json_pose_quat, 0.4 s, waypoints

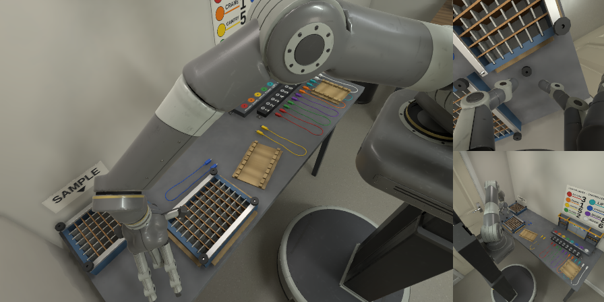R 481 528 894, -3 1 -100, -81 59 3, 36, tips 0 -30 176, 30 125 157, 0 29 178, -30 124 157. Base. Camera 165 565 1556, 43 -47 -77, -79 -61 -7
{"arm": {"position": [0.481, 0.528, 0.894], "rotation": [0.009, 0.453, -0.892, -0.012], "gripper": 0.036, "thumb": [0.000, -0.030, 0.176], "index": [0.030, 0.125, 0.157], "middle": [0.000, 0.029, 0.178], "ring": [-0.030, 0.124, 0.157]}, "base": [0.000, 0.000, 0.000]}

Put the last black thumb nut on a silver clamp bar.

{"arm": {"position": [0.487, 0.531, 0.867], "rotation": [0.009, 0.519, -0.855, -0.014], "thumb": [0.000, -0.031, 0.176], "index": [0.030, 0.124, 0.157], "middle": [0.000, 0.028, 0.178]}}
